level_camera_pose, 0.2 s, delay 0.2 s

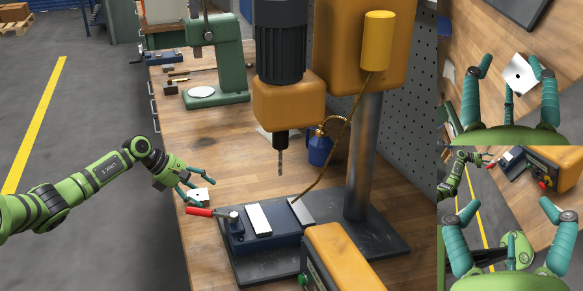R 26 468 286, 0 46 89, 100 0 1, 102. L -89 692 983, 70 71 9, -25 36 -90, 70. Camera 724, -3 48 87, 100 6 0
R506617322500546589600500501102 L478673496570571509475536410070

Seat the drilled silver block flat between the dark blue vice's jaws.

L478659495570571509476536410055
